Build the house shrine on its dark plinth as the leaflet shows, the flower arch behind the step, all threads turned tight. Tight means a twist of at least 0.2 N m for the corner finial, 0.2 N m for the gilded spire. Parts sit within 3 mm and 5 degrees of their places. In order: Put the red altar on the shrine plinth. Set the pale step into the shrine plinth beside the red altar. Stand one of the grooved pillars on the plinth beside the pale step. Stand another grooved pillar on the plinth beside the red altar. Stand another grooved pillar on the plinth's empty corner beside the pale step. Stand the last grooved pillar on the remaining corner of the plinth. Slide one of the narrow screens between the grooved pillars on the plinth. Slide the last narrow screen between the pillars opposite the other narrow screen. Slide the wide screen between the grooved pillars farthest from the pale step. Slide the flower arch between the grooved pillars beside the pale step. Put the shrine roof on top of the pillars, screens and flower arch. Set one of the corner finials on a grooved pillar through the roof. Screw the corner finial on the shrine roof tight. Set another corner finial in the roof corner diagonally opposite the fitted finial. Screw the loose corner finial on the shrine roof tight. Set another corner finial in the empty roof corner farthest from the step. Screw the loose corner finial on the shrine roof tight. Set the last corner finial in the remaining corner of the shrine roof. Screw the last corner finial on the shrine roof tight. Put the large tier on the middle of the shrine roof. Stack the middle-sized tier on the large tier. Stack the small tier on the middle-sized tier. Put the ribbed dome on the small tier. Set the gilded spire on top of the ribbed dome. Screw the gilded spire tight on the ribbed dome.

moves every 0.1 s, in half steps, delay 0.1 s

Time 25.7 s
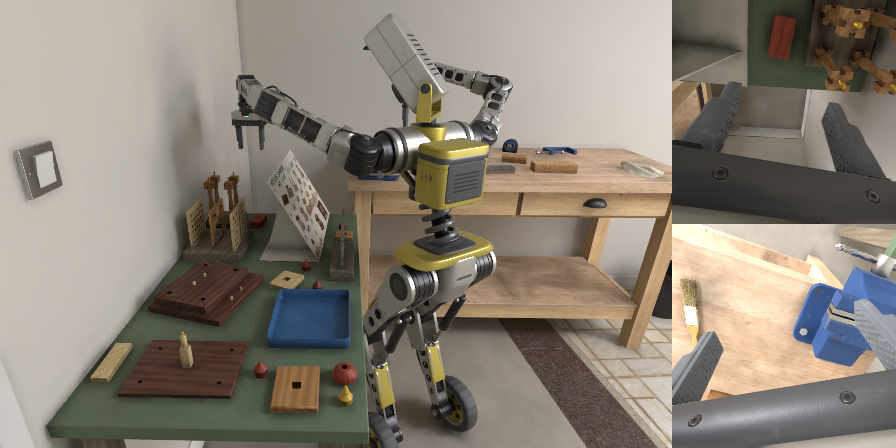C523 R580569665500600500413500450110e645534644 L425582622500600500402500518068e455537557

B466500493
B474500495
B490500495
B509500486
B525500470
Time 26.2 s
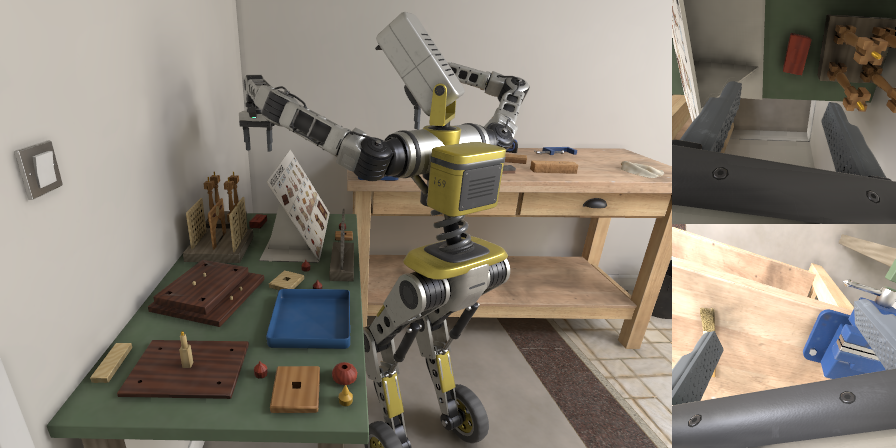C523 R589569655500600500412500453110e654534631 L433581616500600500402500521068e461537551

L501502506 B536499453
R502502504 B542498442
L502500503 B544497439
B540498444
B532499456
